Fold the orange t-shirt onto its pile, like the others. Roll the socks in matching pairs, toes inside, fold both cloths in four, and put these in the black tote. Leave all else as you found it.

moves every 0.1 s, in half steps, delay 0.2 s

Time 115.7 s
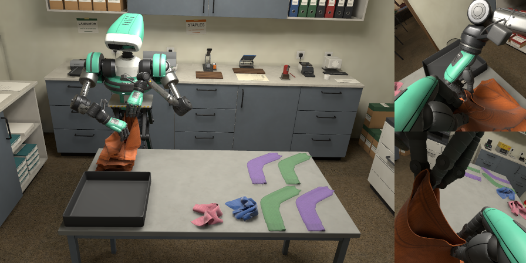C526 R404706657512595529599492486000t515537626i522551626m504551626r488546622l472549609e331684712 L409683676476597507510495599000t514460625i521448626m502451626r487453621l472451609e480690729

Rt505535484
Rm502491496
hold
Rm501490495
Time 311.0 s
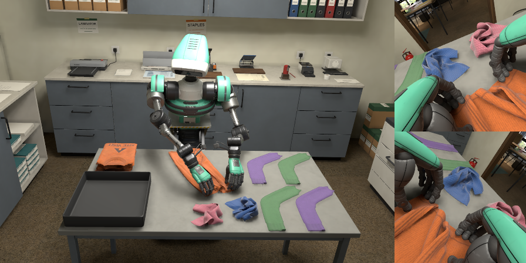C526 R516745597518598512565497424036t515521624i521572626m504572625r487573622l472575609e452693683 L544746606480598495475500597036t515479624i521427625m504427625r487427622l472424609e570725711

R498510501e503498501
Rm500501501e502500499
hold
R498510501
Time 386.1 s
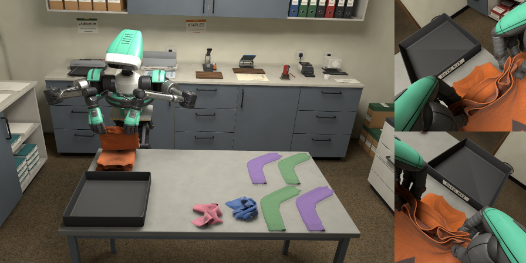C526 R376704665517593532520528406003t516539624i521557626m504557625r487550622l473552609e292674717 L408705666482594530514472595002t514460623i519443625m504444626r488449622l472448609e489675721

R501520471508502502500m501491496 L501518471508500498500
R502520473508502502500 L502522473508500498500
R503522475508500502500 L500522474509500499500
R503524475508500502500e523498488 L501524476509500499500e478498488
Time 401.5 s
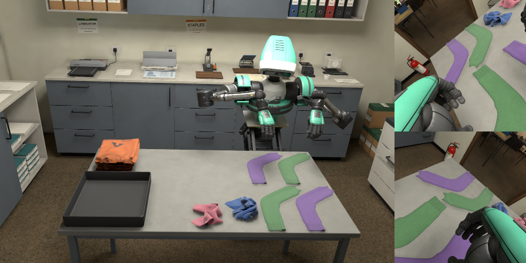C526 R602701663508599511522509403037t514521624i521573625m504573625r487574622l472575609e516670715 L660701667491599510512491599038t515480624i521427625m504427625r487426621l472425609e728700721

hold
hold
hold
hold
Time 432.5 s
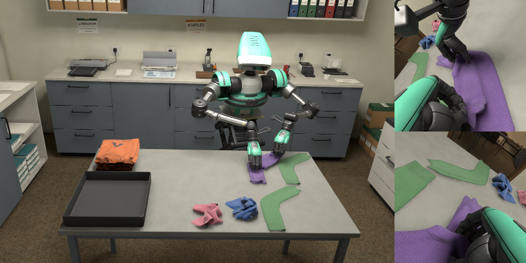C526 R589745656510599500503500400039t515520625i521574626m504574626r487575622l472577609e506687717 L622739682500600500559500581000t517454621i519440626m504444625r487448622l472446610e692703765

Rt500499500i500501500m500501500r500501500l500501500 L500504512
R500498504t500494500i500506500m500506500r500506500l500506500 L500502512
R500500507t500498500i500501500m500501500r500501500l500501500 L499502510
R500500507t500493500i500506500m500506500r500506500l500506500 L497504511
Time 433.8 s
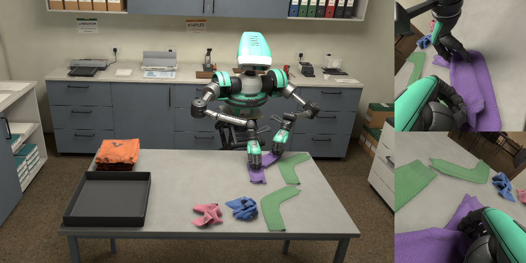C526 R589745658510599500503500400064t515507625i521586626m504586626r487587622l473589609e505687718 L622741687500600500559500581000t517454621i519440626m504444625r487448622l472446610e693704767

Rt500498500i500503500m500503500r500503500l500502499
R499502503500498500500 L498500501
R499502506t500497500i500503500m500504500r500503500l500503499 L498504501
R499500506500496500500t500496500i500503500m500505500r500503500l499505498 L501506502
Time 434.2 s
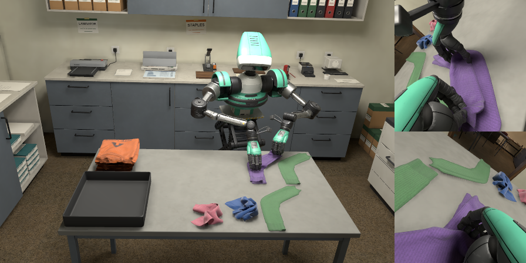C526 R589746658510599500503500400066t515506625i521588626m504587626r487588622l473589609e505687718 L622741687500600500559500581000t517454621i519440626m504444625r487448622l472446610e693704767

R499500506500496500500i500503499m500506499r500503500l499505498 L501504502
R499500506500496500500t500496500i500504500m500507499r501504500l499505498 L500504500
R497500507500496500500t500496500i500504500m501507499r501504500l499506498 L500504500
R497500507500496500500t500495500i500504500m501507500r500504500l499506497 L501504502
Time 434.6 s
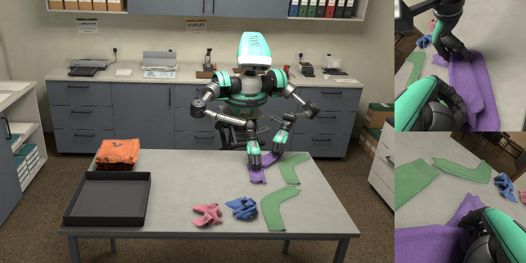C526 R589746659510599500506500400075t515502625i521591625m504593625r487592622l473590609e504687718 L622742687500600500559500581000t517454621i519440626m504444625r487448622l472446610e693705767

R497500507502496499500i500503500m500506500r500504500l500505498 L501504502
R499500506502496499500t500496500i500504500m500506500r500504500l500504498 L500504500
R498500504500496500500t500496500i500504500m500505500r500504500 L500506500
R496500505500496500500t501496500i500504500m500505500r500504500l500503499
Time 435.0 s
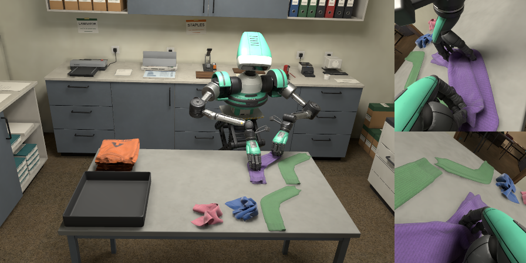C526 R588746661511599501510500400088t514496625i521597626m504601625r488598622l472598605e503687719 L622743687500600500559500581000t517454621i519440626m504444625r487448622l472446610e693705768

R497500507500496500500t501497500i499504500m500504500r500504500l500505498 L501504502
R497500507500496500500t500497499i499503499m499504499r500504500l500505497 L501504502
R497500507500496500500t500497499i500503499m499504500r500504500l500503498 L500506500
R497500507500496500500t500497499i500504499m500504500r500504500l499504498 L500506500
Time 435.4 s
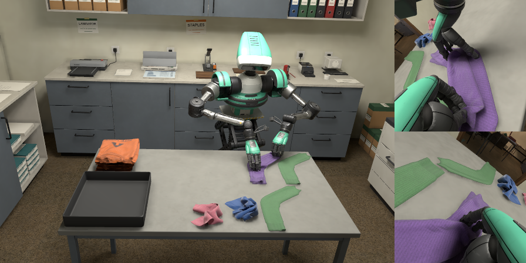C526 R588746662510599501512500401096t515492624i521603625m504606625r488602622l472601604e501687719 L622744687500600500559500581000t517454621i519440626m504444625r487448622l472446610e693706768

R498500504500496500500
Rm500501500 L501502502
Rm500499501
hold
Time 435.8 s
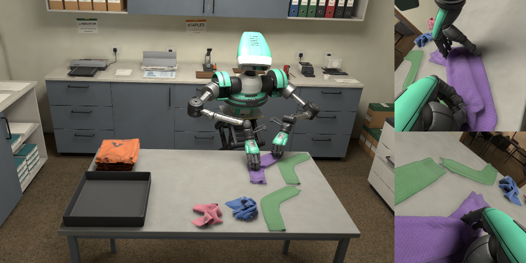C526 R587746663510599501515500401096t515489623i521605624m504610625r488607622l472604602e500687720 L622745687500600500559500581000t517454621i519440626m504444625r487448622l472446610e693706768

Rm500498500
Rm500498500
Rm500497500
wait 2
R502496499506500501500t500501500i500498500m499496500r500498500l500499501
R501494494511502503500t500504501i500496501m500495500r500497500l500498501
R502490492515504502500m500494500r500496500l500497502
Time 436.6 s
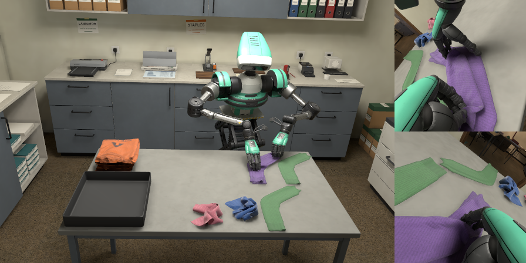C526 R587746663510599502515500401096t515488623i521606624m504607625r488607622l472605602e500687720 L622745687500600500559500581000t517454621i519440626m504444625r487448622l472446610e693706768

R503488489520506502500t500505501i500495501r500499500l500499500
R504490488523506503500t500504501i500497501m500499501r500495500l501497501
R503494489521504504500t500509502i500495501m500498501r500493500l501495503
R504496491515504502500t500503500i500498500m500497500r500499500l500502499
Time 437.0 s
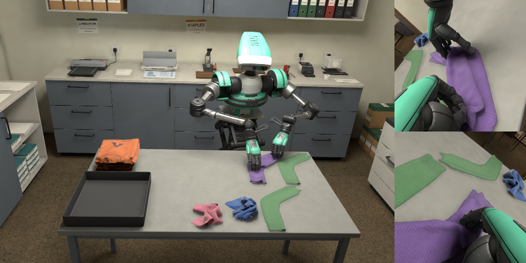C526 R588744661509599514512513402092t515493624i521600625m504602625r488603622l472601604e503686718 L622745687500600500559500581000t517454621i519440626m504444625r487448622l472446610e693706768

R504500491510506501500t500503500i500497500m500496500r500497500l500499501
R503502489507508500500t500501499i500497499m500496500r500496500l500495502
R503502489507506500500t500503499i500494499m500493500r500494500l500495503
R503502489507506500500t500503500i500496500l500493503
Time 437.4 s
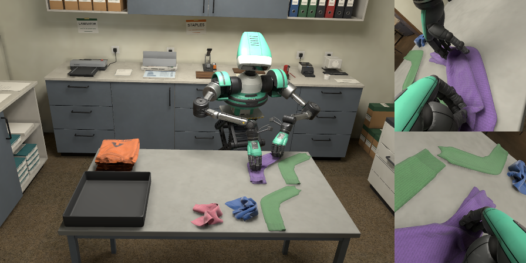C526 R588744659509597524508523403083t515498625i521596626m504598625r488598622l472600605e508685716 L622745687500600500559500581000t517454621i519440626m504444625r487448622l472446610e693706768

R503502489507506500500t500505500i500494500m500495500r500494500l500492503e516494492
R503502489507506500500t500506500i500494500m500495500r500496500
R502502492507506500500t500507500m500495500r500494500l500493501
R500502493507506500500i500495500m500495500l500495500
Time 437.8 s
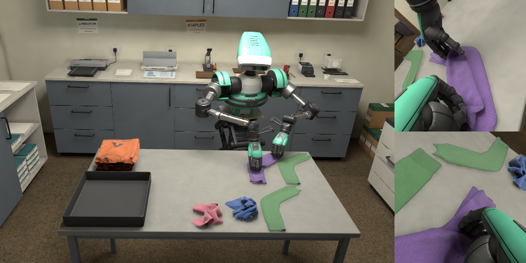C526 R589744657510595529503529404069t515504624i521588625m504589625r488590622l472589609e512685714 L622745687500600500559500581000t517454621i519440626m504444625r487448622l472446610e693706768

R501502494507506500500t500504500i500494500m500495500r500496500l500496500
R501502497500506500500t500504500i500494500m500495501r500495500l500497500
R500502500491504501500t500504500i500496500m500495501r500495500
R499504503484502500500t500504500r500495500l500498500
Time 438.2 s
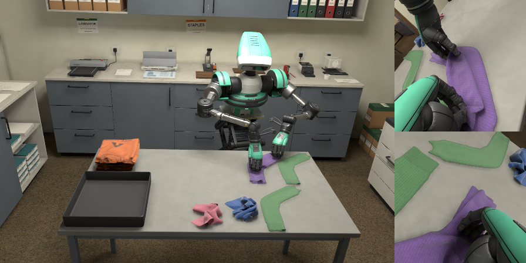C526 R590744656511594532499533405058t515509624i521582625m504583625r488585622l472583609e514685713 L622745687500600500559500581000t517454621i519440626m504444625r487448622l472446610e693706768

R500504504478502499500t500504500i500498500m500497500r500496500l500498500
R500504504477500500500t500504500i500498500r500494500l500495500
R500506504477500500500t500511499i500494500m500497500r500493500l500494500
R502508503478502499500t499500500i501500500m499500500r500498500l500499500
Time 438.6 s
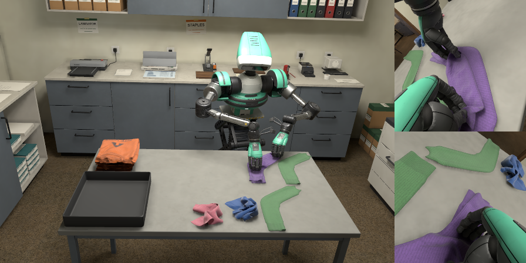C526 R589745656511598517497518402048t515515624i521578625m504578625r488578622l472580609e511685715 L622745687500600500559500581000t517454621i519440626m504444625r487448622l472446610e693706768

R500510504479502501500t500505500i500497500m500497500r500496500l500496500
R500508504484500500500t500497500i500501500m500499500r500502500l500502500
R499506503488500500500t500499500
hold
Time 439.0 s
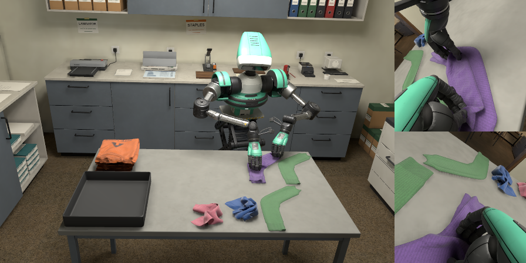C526 R590746656510599503496504400041t515519624i521575625m504576625r488574622l472575609e509687716 L622745687500600500559500581000t517454621i519440626m504444625r487448622l472446610e693706768

R500504500
hold
Rt500499500m500501501
Rt500497500i500502500m500503501r500502500l500502500
R498504501
R498504504500498500500t500496500i500503500m500505501r500503500l500503500
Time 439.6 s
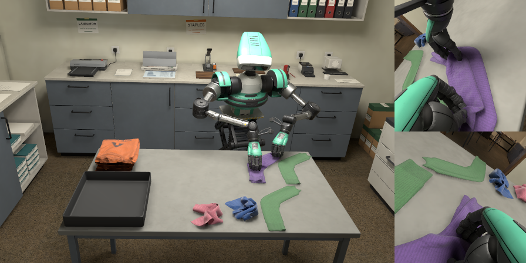C526 R590747656511599499496500400043t515517624i521576625m504576625r488577622l472579609e508687716 L622745687500600500559500581000t517454621i519440626m504444625r487448622l472446610e693706768

R498504504500496500500t500495500i500503500m500507501r500503500l501503500
R496504505503494501500
R497504507503494501500t500493500i500504500m499509500r500504500l500504500
R497504507500494500500i500502500m499507500r500502500l500502500
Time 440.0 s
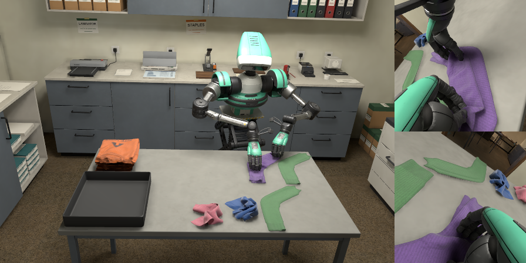C526 R589747656511599499499500400051t515513624i521579625m504580625r488580622l473582610e507687717 L622745687500600500559500581000t517454621i519440626m504444625r487448622l472446610e693706768

R497504507500494500500t499492500i500505500m499510500r500505500l500504500
R496502505503494501500i500503500r500503500e492492502
R496502505503492501500t499491500i500506500m500510500r500506500l500505499
R496502505t500494500i500504500r500504500
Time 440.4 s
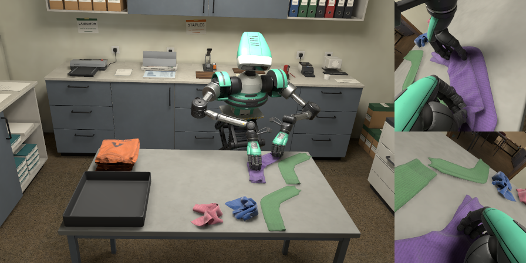C526 R589747658510599500503500400064t515506624i521584625m504587625r488585622l472587610e505687717 L622745687500600500559500581000t517454621i519440626m504444625r487448622l472446610e693706768

R497502507500494500500t500492499i500506500m500509500r500506500l500504499
R497502507500494500500t500493499i500505500m500509500r500505500l500503499
R497502507502494499500t500493499i500505500m500509500r500505500l500504498
R496502505502494499500t500494499i500504500m500507500r500504500l500504498
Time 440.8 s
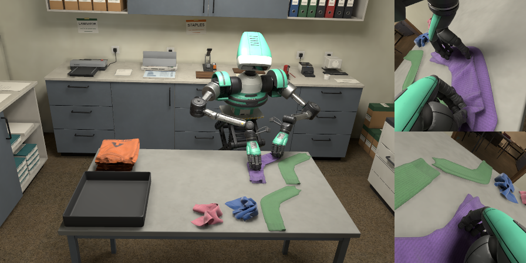C526 R588747659510599500508499400080t515498624i521591625m504595625r488591622l472592608e504686718 L622745687500600500559500581000t517454621i519440626m504444625r487448622l472446610e693706768

R498500504500494500500t500496500
Rt500498500
Rt500501501m501500501
R500502500t500507502i500497501r500496500l499500500
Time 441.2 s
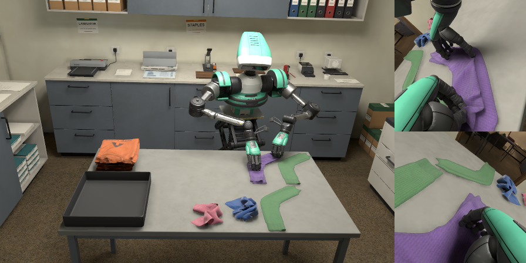C526 R588747660511599501511499401090t515493623i521595625m504601625r488595622l473593608e502686719 L622745687500600500559500581000t517454621i519440626m504444625r487448622l472446610e693706768

Rt500514502i500494501m500496501
Rt501521501i500491500m500494500
Rt501526500i500488500m500492500
Rt501519499m500493500r500498500l500501500
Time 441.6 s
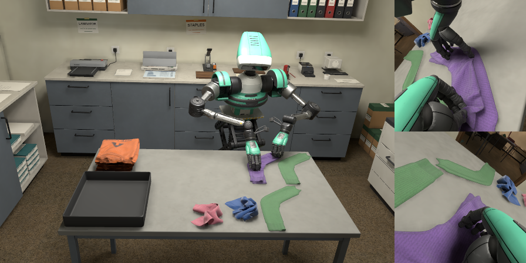C526 R588747660511599500511499401078t515502625i521591626m504599625r488592622l473590609e502686719 L622745687500600500559500581000t517454621i519440626m504444625r487448622l472446610e693706768

Rt500510498i500492499m500491500r500493500l500496500
Rt500506498i500490499m500487500r500488500l500491500
Rt499501499i500493499m500488500r500486500l500488500
Rt499498500r500489500l500491500 L497500502500502500500
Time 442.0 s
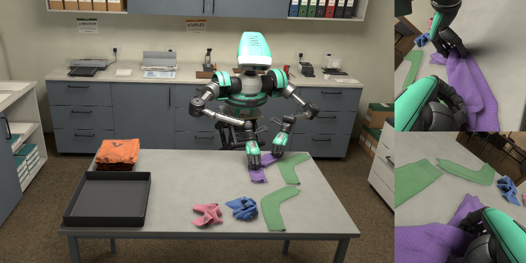C526 R588747660511599500512499401046t516523624i521579625m504590625r488587622l473587609e502686719 L622745687500600500559500581000t517454621i519440626m504444625r487448622l472446610e693706768

R499502503503500501500i500498500m500495500r500492500l500493500 L494500506500506500500
Rt500497500r500495500l500495500 L492500510500510500500
R500502500m500497500 L492500510500512500500
Rr500498500l500498500 L494502509500512500500
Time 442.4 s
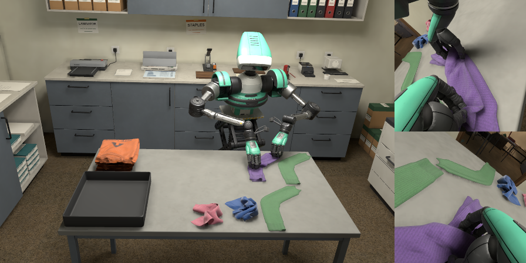C526 R588747660510599501512500401039t515522624i521572625m504580625r488573622l473574609e502686719 L621745688500600500562500578000t517454621i519440626m504444625r487448622l472446610e693706768

Rt500499500 L498504504500512500500
L498506501500510500500
L500506500500506500500
Rt500499500i500501500 L500504500
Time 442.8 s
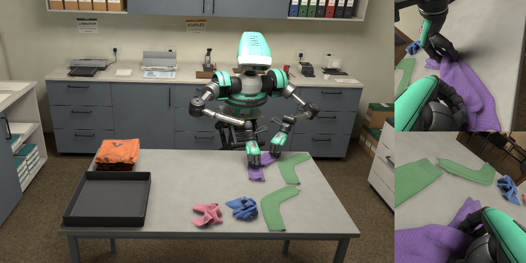C526 R588747660510599501512500401039t515521624i521572625m504579625r488571622l473573609e502686719 L620746689500600500569500573000t517454621i519440626m504444625r487448622l472446610e693706768

L500502500
hold
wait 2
L500500500500502500500
Lt501484493i501518494m500506497r500499500l500499500
